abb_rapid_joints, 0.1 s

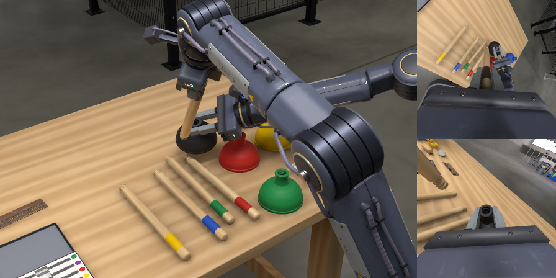R joints 14 62 42 71 69 -4 27, 760 -20 122, 78 54 -32, 63 -66 41, 28. L joints -16 23 1 58 -8 73 39, 587 134 356, 46 -32 -83, 32 -81 49, 21. Torso joints 406. Camera -96 790 869, 59 -59 -56, -72 -69 -3
T_ROB_R: MoveAbsJ [14.0,61.5,41.5,71.1,69.5,-3.9,26.8], vmax, fine, tool0;
T_ROB_R: g_MoveTo 27.7;
T_ROB_L: MoveAbsJ [-16.2,22.8,1.3,57.8,-8.1,72.6,39.2], vmax, fine, tool0;
T_ROB_L: g_MoveTo 21.1;
Set_torso [406.0];

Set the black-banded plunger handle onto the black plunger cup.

T_ROB_R: MoveAbsJ [17.7,62.4,48.5,76.8,61.2,-5.7,23.6], vmax, fine, tool0;
T_ROB_R: g_MoveTo 26.8;
T_ROB_L: MoveAbsJ [-17.5,25.0,0.7,50.1,-4.9,80.7,49.3], vmax, fine, tool0;
T_ROB_L: g_MoveTo 11.5;
